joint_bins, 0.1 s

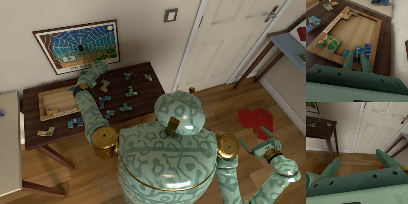R joints -48 6 103 140 -78 90 -95, 180 -446 250, 89 17 -43, 36 -85 40, 110. L joints 92 34 -107 47 112 -133 5, 550 505 41, -40 67 -62, 86 52 0, 21. Torso joints 236. Base. Camera -129 121 1035, 51 -9 -85, -1 -100 9

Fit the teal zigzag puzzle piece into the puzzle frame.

128 128 128 128 128 128 128 255 133 131 127 139 134 121 135 48 128 128 128 128
